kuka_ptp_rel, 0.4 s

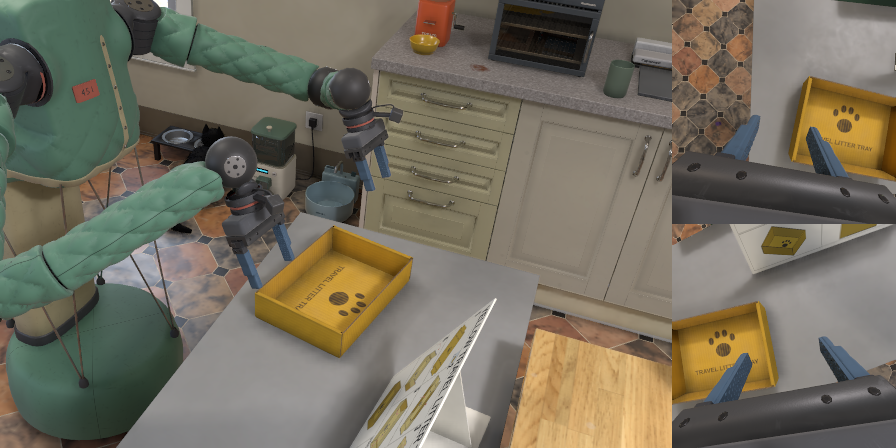R joints 61 51 -45 111 -122 100 51, 810 -328 197, 42 -5 -91, -12 -99 0, 90. L joints 69 28 -57 102 -126 101 51, 858 64 196, 41 -5 -91, -12 -99 0, 62. Torso joints 590. Camera 1305 -1240 1010, -31 76 -57, 91 42 6

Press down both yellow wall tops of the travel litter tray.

R: PTP_REL {A1 0.13, A2 0.42, A3 0.34, A4 0.39, A5 0.33, A6 0.13, A7 -0.04}
L: PTP_REL {A1 0.24, A2 0.29, A3 0.26, A4 0.44, A5 0.16, A6 0.23, A7 0.03}
L: GRIP(90.0)
